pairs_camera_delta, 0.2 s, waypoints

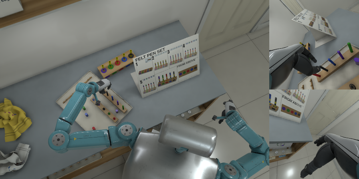R 498 130 1295, -1 38 93, 39 -85 35, 96, tips 15 -12 123, 21 106 124, 4 106 125. L -169 3 1372, 3 34 94, -66 71 -24, 8, tips 15 -30 124, 16 -63 125, 6 -44 75. Base. Camera 1384, 0 -38 -93

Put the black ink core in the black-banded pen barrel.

L: position x=+0 y=+1 z=+3 grip=+1 thumb thumb_x=+0 thumb_y=+0 thumb_z=+0 index index_x=+0 index_y=+0 index_z=+0 middle middle_x=+0 middle_y=+0 middle_z=+0
